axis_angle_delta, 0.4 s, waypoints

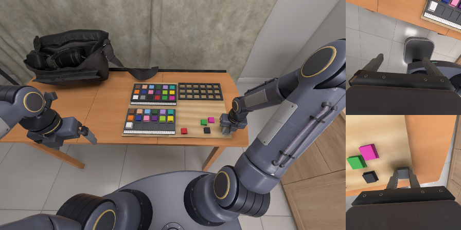R 344 -349 31, 0 0 -100, -32 -95 0, 29. L 288 277 252, 0 0 -100, 0 -100 0, 110. Base. Camera 41 -12 717, 55 -9 -83, -17 -99 0

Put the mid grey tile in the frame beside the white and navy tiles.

right position: 0.5 2.0 2.8; rotation: 0.02 0.20 0.98 0.5; gripper: 0.0
left position: 0.0 0.0 0.0
base: 0.0 0.0 0.0
